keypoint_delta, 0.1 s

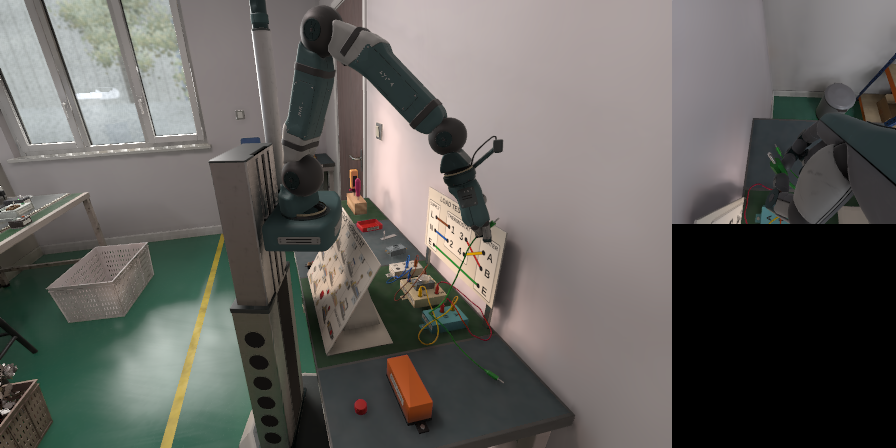R 333 321 663, 52 75 40, -14 54 -83, 0, tips 18 36 105, 19 58 108, 6 45 63. Base. Camera 1491, -2 40 92, 100 4 0

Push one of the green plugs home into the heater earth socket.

R503460486511496494514497484t499501501i500495497m500500500 B500500500
